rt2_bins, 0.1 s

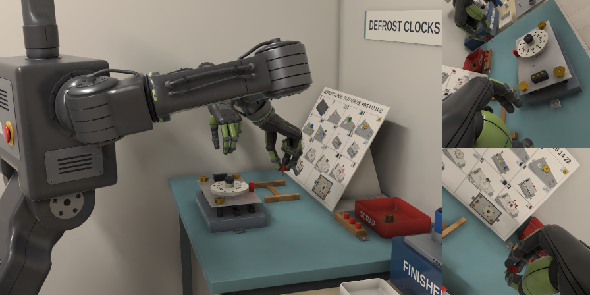R 544 -101 145, 2 0 -100, 97 -24 2, 3, tips 15 37 124, 24 54 125, 7 56 125, -10 43 56, -22 42 51. L 568 192 130, 1 0 -100, 9 100 0, 47, tips 15 -16 124, 23 -78 126, 6 -78 125, -10 -41 66, -22 -39 60. Base. Camera -305 -1091 514, 54 80 -24, 82 -57 -3

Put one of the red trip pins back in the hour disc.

0 113 139 128 128 128 130 255 128 128 128 128 128 128 128 128 128 128 128 128 128 128 128 128 128 128 128 128 128 129 128 128 128 128 128 128 128 128 128 128 128 128 128 128 128 128 128 128
